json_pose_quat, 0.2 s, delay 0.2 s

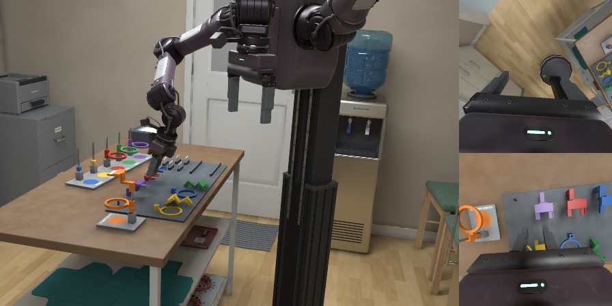R 359 -260 122, 24 -25 -94, -72 -70 0, 30. L 424 375 458, 0 0 -100, 0 -100 0, 110. Base. Camera 1001 1205 661, -52 -81 -28, -85 53 5
{"right": {"position": [0.359, -0.260, 0.122], "rotation": [0.070, 0.907, -0.383, 0.162], "gripper": 0.030}, "left": {"position": [0.424, 0.375, 0.458], "rotation": [0.000, -1.000, 0.000, 0.001], "gripper": 0.110}, "base": [0.000, 0.000, 0.000]}

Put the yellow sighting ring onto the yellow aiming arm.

{"right": {"position": [0.357, -0.176, 0.087], "rotation": [0.069, 0.911, -0.374, 0.162]}, "left": {"position": [0.424, 0.377, 0.458]}}
